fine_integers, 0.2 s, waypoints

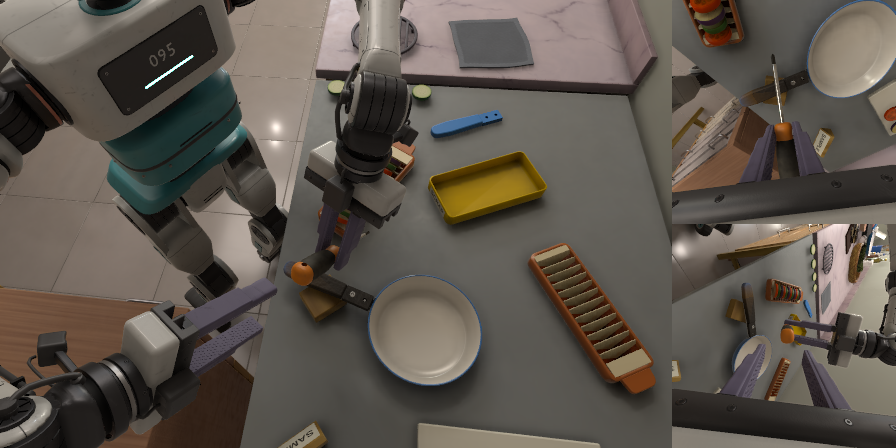R 550 -188 288, 0 82 -57, 0 57 82, 58. L 538 -40 199, -1 -37 -93, 100 2 -2, 26. Base. Camera 758 -242 798, -36 35 -86, 75 66 -4
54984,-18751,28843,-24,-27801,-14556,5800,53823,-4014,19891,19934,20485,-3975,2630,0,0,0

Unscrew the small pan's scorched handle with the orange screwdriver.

54956,-18741,28858,-6,-27777,-14600,5800,54841,-4895,19959,20005,20009,-3974,0,-21,-5,2
